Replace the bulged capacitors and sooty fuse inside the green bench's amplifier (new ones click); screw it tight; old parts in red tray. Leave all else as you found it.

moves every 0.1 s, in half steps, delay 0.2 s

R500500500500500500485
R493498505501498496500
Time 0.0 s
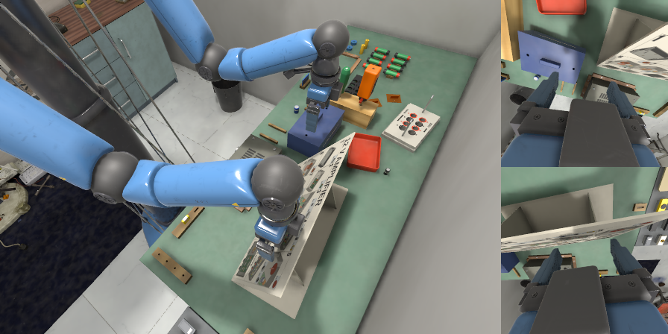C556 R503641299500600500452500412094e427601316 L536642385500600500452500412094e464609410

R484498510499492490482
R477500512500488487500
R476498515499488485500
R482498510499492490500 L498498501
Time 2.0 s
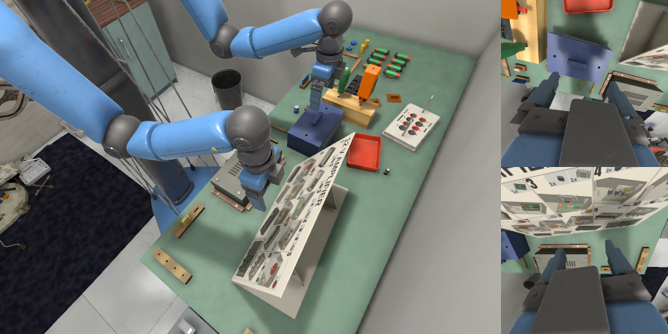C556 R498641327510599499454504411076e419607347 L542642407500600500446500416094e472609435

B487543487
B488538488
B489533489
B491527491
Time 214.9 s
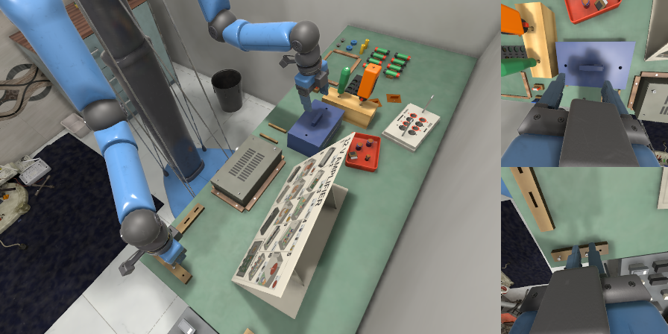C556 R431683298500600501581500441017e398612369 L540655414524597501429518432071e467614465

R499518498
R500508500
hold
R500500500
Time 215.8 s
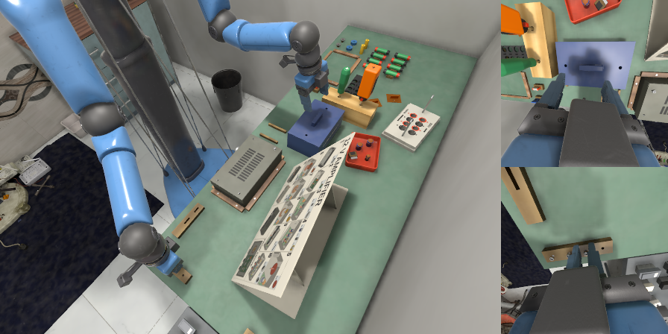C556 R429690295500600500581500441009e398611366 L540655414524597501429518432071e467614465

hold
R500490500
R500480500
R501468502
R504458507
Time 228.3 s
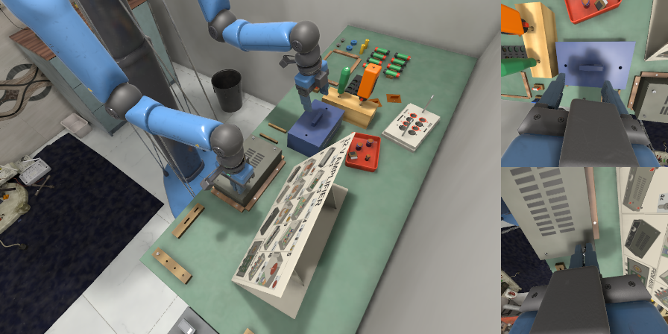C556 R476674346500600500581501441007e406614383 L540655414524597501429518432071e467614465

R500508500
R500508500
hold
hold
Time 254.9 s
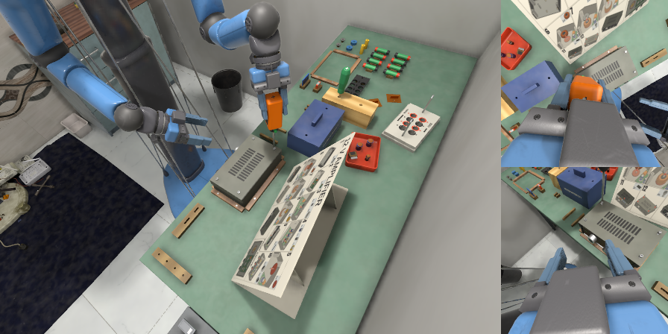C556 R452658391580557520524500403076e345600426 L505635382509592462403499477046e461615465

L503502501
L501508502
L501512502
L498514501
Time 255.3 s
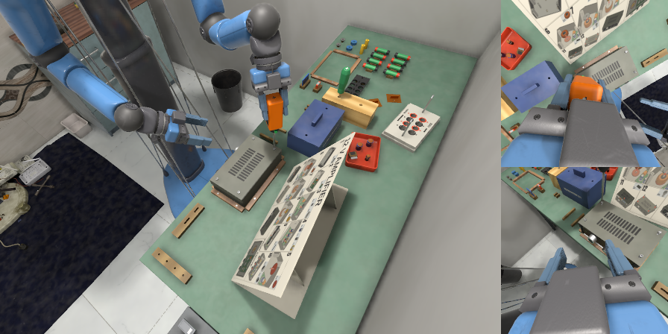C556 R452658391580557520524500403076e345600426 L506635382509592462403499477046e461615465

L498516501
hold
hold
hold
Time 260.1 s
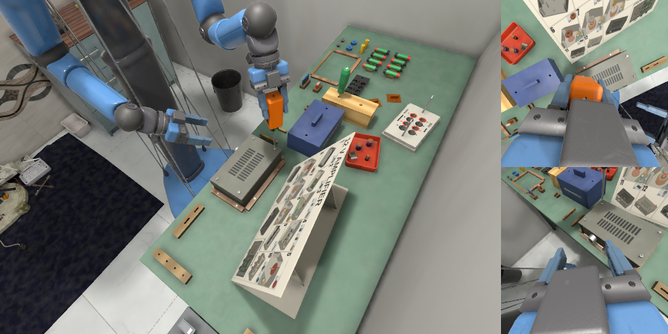C556 R452658391580557520524500403076e345600426 L505633381512592463405500469046e460614464

L442496424500506500500
L439498417
L437500418500504500500
L438498420500504500500
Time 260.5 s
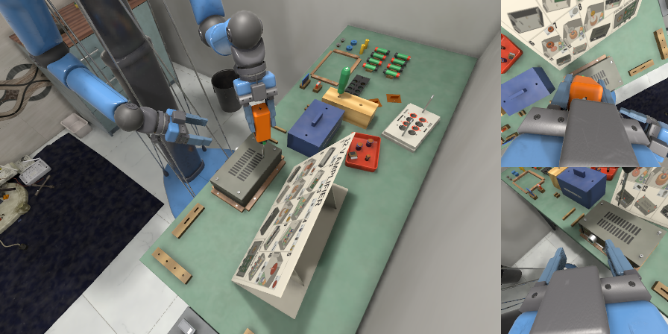C556 R452658391580557520524500403076e345600426 L495632367510592463404500473046e461613457

L441498420500504500500
L446498427498504501500
L454500438498504501500
L472506463
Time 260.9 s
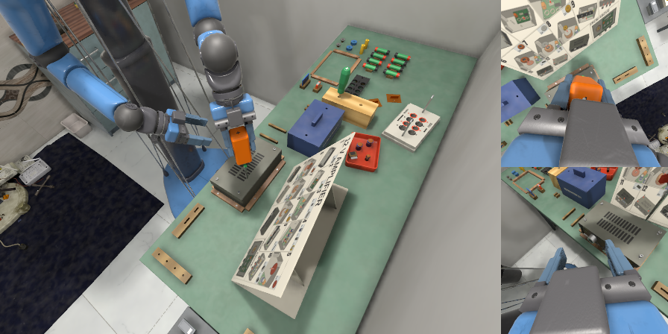C556 R452658391580557520524500403076e345600426 L481632349510592463403500475046e459609444

L488512486
L497510499
hold
hold
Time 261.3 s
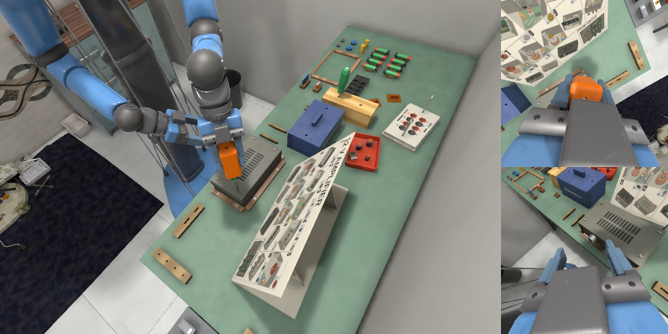C556 R452658391580557520524500403076e345600426 L476635341509592462403500477046e458606438

hold
L500500500
L500502500
L500508500
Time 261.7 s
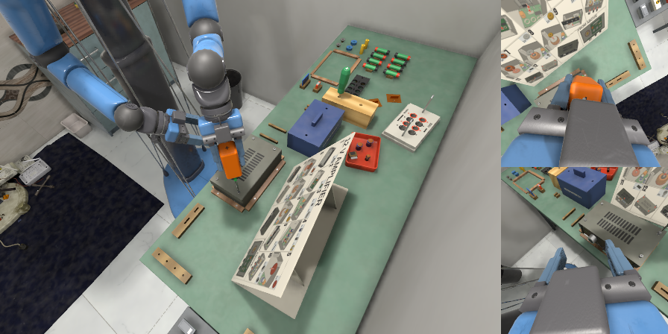C556 R452658391580557520524500403076e345600426 L476635342509592462403500477046e458606439

L500512500
L499514503
L501516502
L500516500
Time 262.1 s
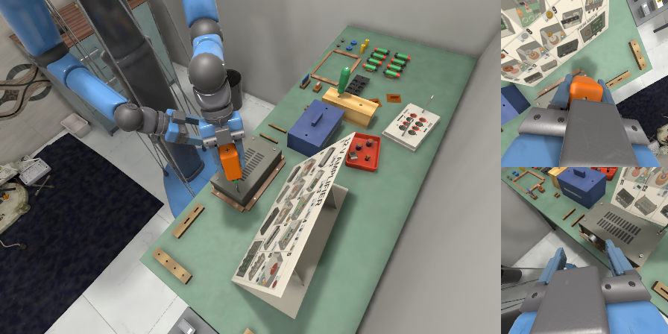C556 R452658391580557520524500403076e345600426 L476636342509592462403500477046e458606439

hold
hold
hold
hold
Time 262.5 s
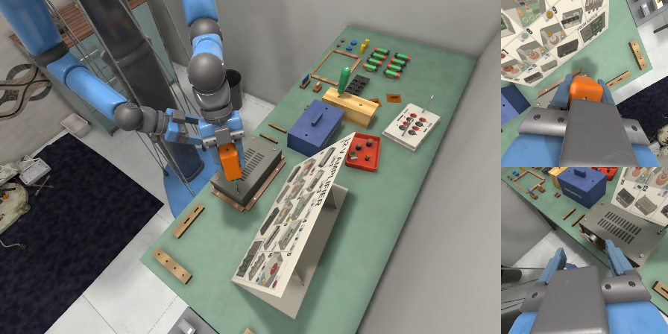C556 R451658391580557520524500403076e345600426 L476636342509592462403500476046e458606439

L501516502
hold
hold
L500516500
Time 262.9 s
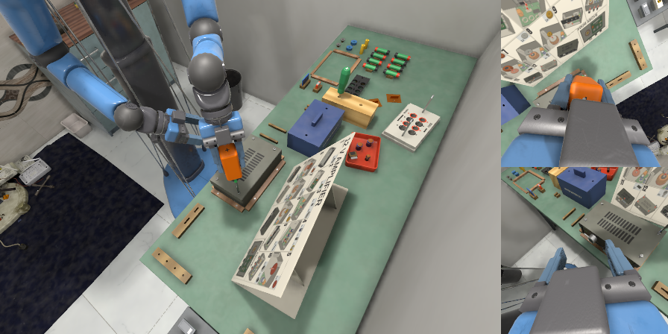C556 R451658391580557520524500403076e345600426 L476637342509592462403500476046e458606439

hold
hold
L500516500
hold
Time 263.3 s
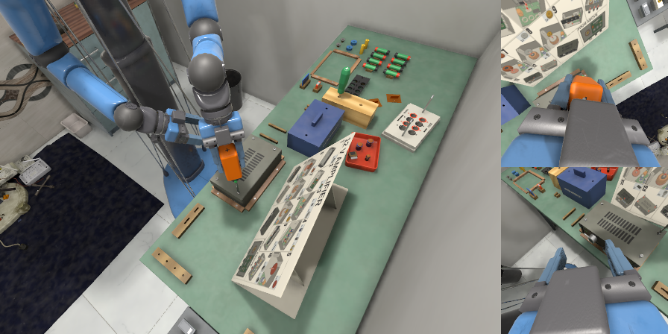C556 R451658391580557520524500403076e345600426 L476637342509592462403500476046e458606439

hold
hold
L500516500
hold
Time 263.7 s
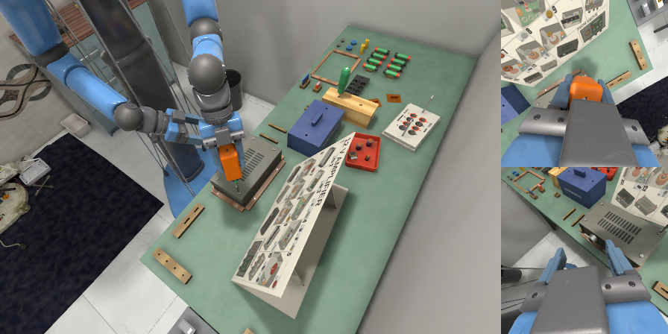C556 R451658391580557520524500403076e345600426 L476637342509592462403500476046e458606439

hold
L500516500
hold
hold
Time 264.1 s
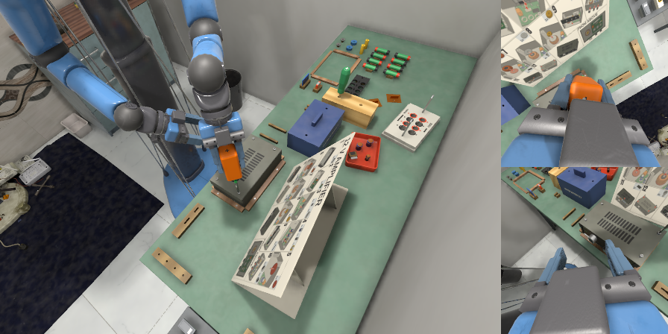C556 R451658391580557520524500403076e345600426 L476637342509592462403500476046e458606439

L503516501
hold
L500516500
L500516500
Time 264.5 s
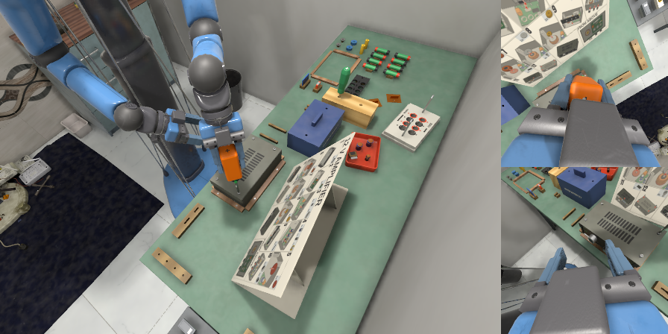C556 R451658391580557520524500403076e345600426 L476637342509592462403500477046e458606439

hold
hold
L500516500
hold
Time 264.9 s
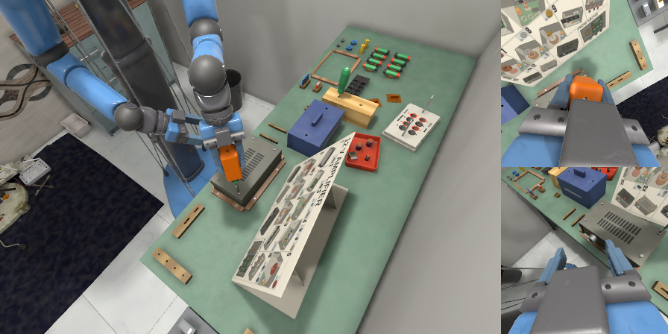C556 R451658391580557520524500403076e345600426 L476638342509592462403500476046e458606439

hold
hold
hold
L501510502
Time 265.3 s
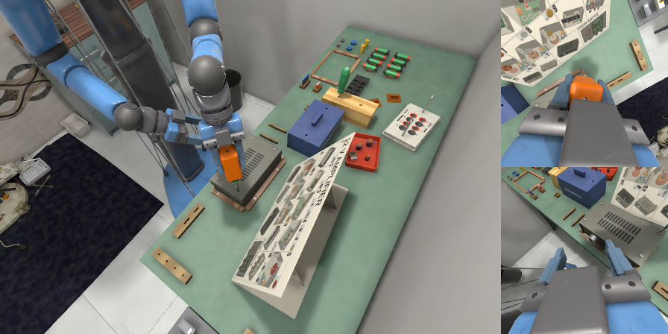C556 R451658391580557520524500403076e345600426 L476638342510592462403500475046e458606439

L501506502
L503502501501500502500
L503500501501492502500
L503498501500488500500
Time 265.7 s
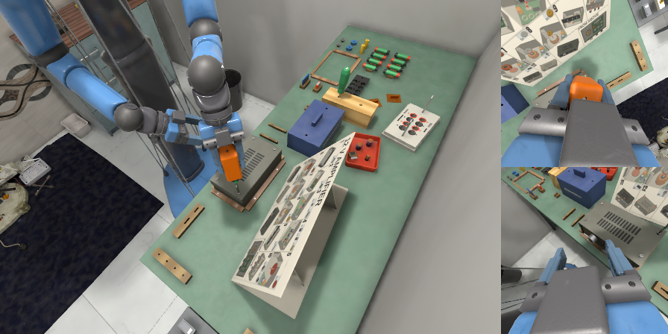C556 R452658391580557520524500403076e345600426 L476638342510592462403500475046e458607439

L501496502500488500500
L501490502500492500500
L498486501
hold
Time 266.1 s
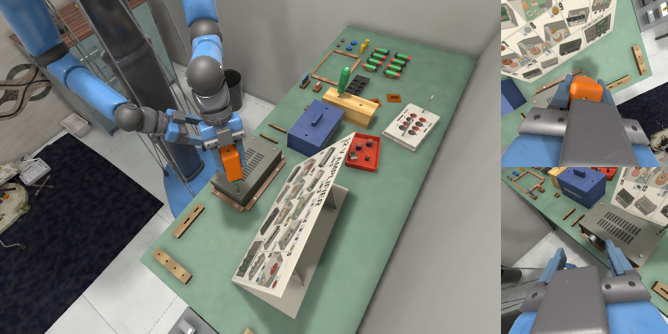C556 R452658391580557520524500403076e345600426 L477637342512592463406499467046e457607439

L500496500
hold
hold
L498486501500502500500
L496478502500506500500
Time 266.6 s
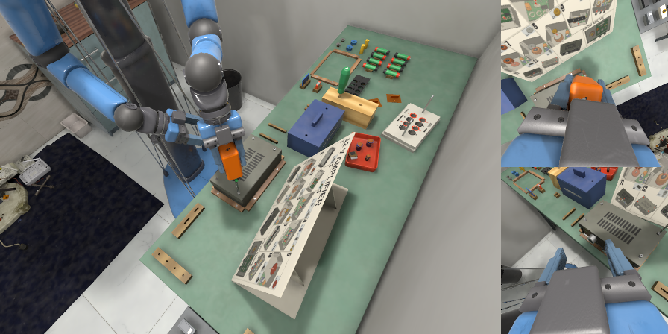C556 R452658391580557520524500403076e345600426 L477636342512592463406499467046e457606439

L485478510500506500500
L469484523500506500500
L448492538500508500500
L433496549500508500500
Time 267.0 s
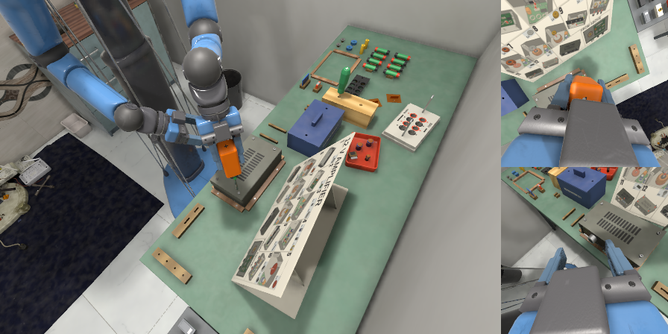C556 R452658391580557520524500403076e345600426 L475633342511592463405499470046e457606439

L435500548500508500500
L448504538500506500500
L469510523
L489516508
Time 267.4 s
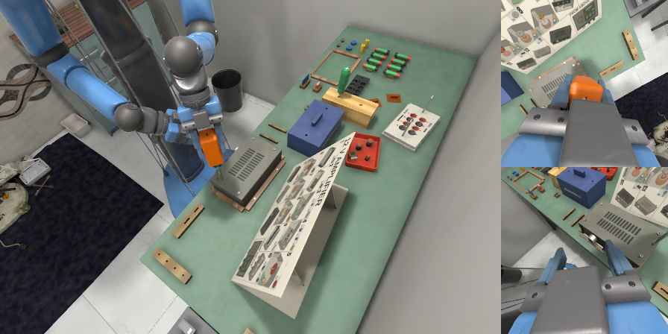C556 R452658391580557520524500403076e345600426 L463632352509592462403499475046e453610447

L497510499
hold
hold
hold
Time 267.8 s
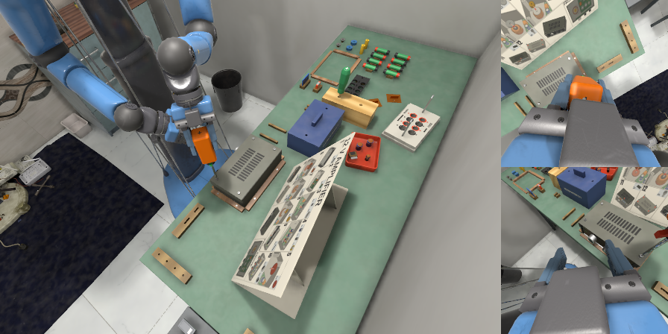C556 R452658391580557520524500403076e345600426 L459635354509592462403499476046e451612451

hold
hold
L501500502
L501504502
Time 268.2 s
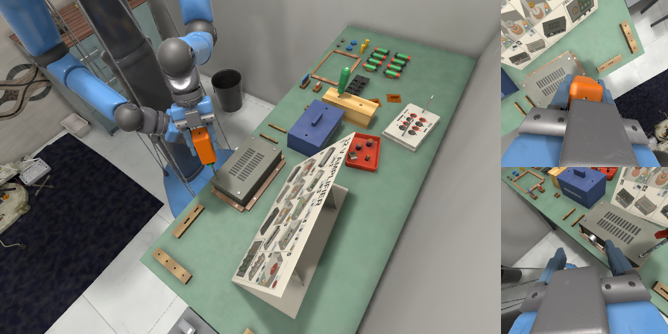C556 R452658391580557520524500403076e345600426 L458635354509592462403499476046e451611451

L501508502
L499512503
L499514503
L501514502
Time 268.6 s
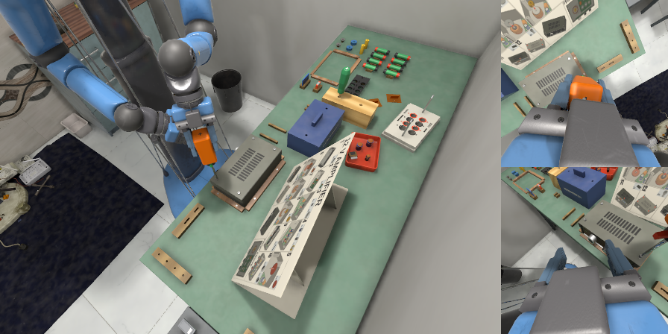C556 R452658391580557520524500403076e345600426 L459636355509592462403499476046e451612451

hold
L500516500502502499500
hold
hold
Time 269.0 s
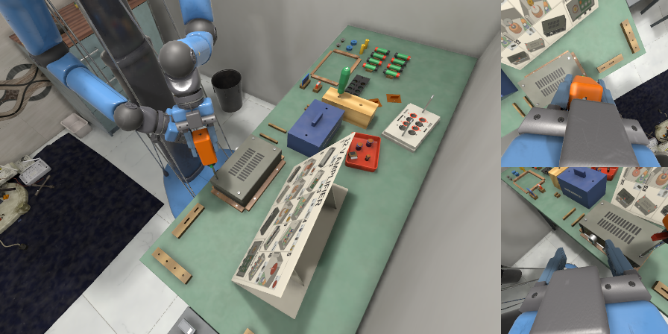C556 R451658391580557520524500403076e345600426 L459637355509592461403499476046e451612452

hold
hold
hold
hold
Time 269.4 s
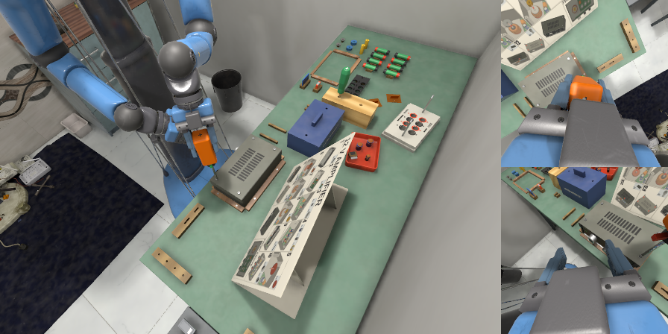C556 R452658391580557520524500403076e345600426 L458637355509592462403500477046e451612451

hold
L501516502
hold
hold
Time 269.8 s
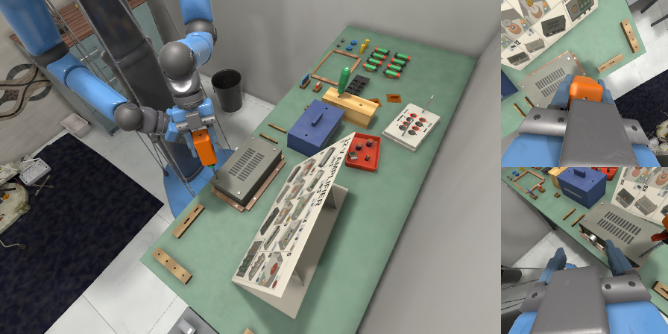C556 R452658391580557520524500403076e345600426 L458637355509592461403500477046e451612452

hold
L502516499
hold
L501516502
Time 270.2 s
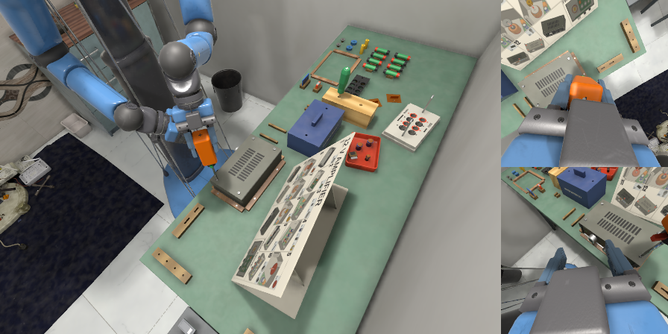C556 R451658391580557520524500403076e345600426 L458637355509592461403500477046e451612452

L501516502
hold
hold
hold
